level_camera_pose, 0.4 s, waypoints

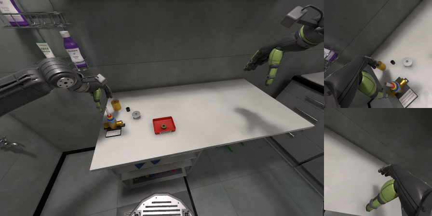R 354 187 378, 0 100 0, -2 0 100, 96, tips 15 -12 123, 21 106 124, 4 106 125, -13 107 122, -28 104 102. L -270 334 391, -1 100 1, -4 1 -100, 81, tips 15 1 125, 24 -95 126, 6 -95 125, -10 -40 62, -22 -39 58. Camera 494, 0 69 72, 100 0 0
R589547344500600500498500600096t500500500i500500500m500500500r500500500l500500500 L433583348499600501496501400081t500500500i500500500m500500500r500500500l500500500

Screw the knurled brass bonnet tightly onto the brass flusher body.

R589547345500600500498500600096 L429587364499600501498501400084t500501500i500499500m500499500r500500503l500500501
